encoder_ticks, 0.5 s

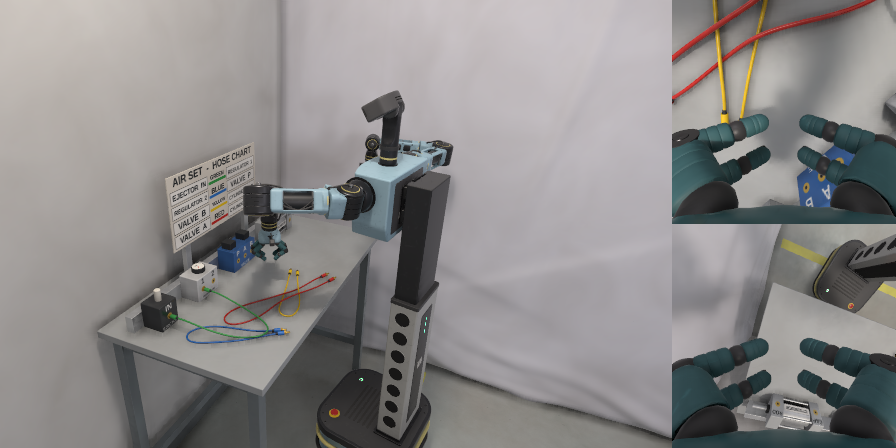R joints 91 105 -87 129 -88 93 85, 319 -410 240, 0 0 -100, -50 87 0, 26, tips 19 -21 109, 19 22 109, -19 21 109, -19 -21 109. L joints 100 50 -123 114 -95 65 109, 417 203 106, 1 1 -100, 70 72 1, 26, tips 19 21 109, 19 -21 109, -19 -21 109, -19 21 109. Torso joints 803. Base. Camera -570 1391 971, 46 -78 -42, -85 -52 4
3086,3238,1059,3514,1051,3111,3010,26,19,-21,109,19,22,109,-19,21,109,-19,-21,109,3186,2620,651,3343,967,2785,3287,26,19,21,109,19,-21,109,-19,-21,109,-19,21,109,803,0,0,2048

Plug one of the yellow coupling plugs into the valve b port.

3087,3239,1060,3514,1052,3112,3009,26,19,-22,109,19,21,109,-19,21,109,-19,-21,109,3100,2490,631,3355,869,2724,3287,26,19,21,109,19,-21,109,-19,-21,109,-19,21,109,802,0,0,2048
